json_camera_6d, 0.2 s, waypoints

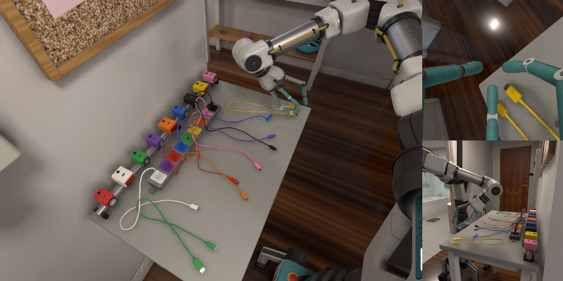R 325 -129 851, 74 50 45, -65 38 66, 30, tips 0 -21 199, 18 11 199, -19 11 200. Base. Camera 681, -4 -62 -79
{"arm": {"position": [0.325, -0.129, 0.851], "rotation": [-0.160, 0.782, -0.603, -0.648, 0.377, 0.662], "gripper": 0.030, "thumb": [0.000, -0.021, 0.199], "index": [0.018, 0.011, 0.199], "middle": [-0.019, 0.011, 0.200]}, "base": [0.000, 0.000, 0.000]}

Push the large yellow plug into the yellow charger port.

{"arm": {"position": [0.328, -0.125, 0.858], "rotation": [-0.155, 0.782, -0.604, -0.647, 0.381, 0.660], "gripper": 0.030, "thumb": [0.000, -0.022, 0.199], "index": [0.019, 0.011, 0.199], "middle": [-0.019, 0.010, 0.200]}, "base": [0.000, 0.000, 0.000]}
